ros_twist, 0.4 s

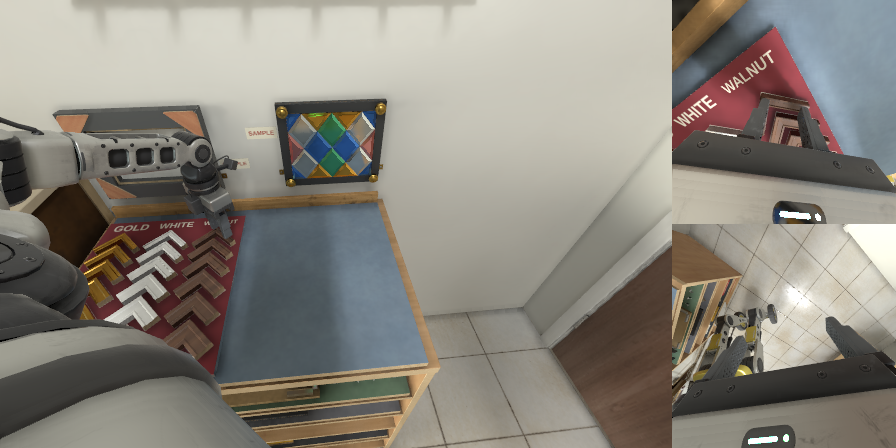R 273 -374 360, 0 0 -100, 0 -100 0, 110. L 360 566 63, 0 -1 -100, -8 -100 1, 41. Base. Head 35 43. Camera 108 48 544, 60 42 -68, 57 -82 0

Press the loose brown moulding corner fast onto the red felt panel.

right_twist: {linear: {x: 0.000, y: 0.000, z: 0.000}, angular: {x: 0.00, y: 0.00, z: 0.00}}
right_gripper: {position: 0.110}
left_twist: {linear: {x: 0.001, y: 0.000, z: -0.018}, angular: {x: 0.00, y: 0.00, z: 0.00}}
left_gripper: {position: 0.041}
cmd_vel: {linear: {x: 0.000, y: 0.000}, angular: {z: 0.000}}
head: {pan: 0.00, tilt: 0.00}
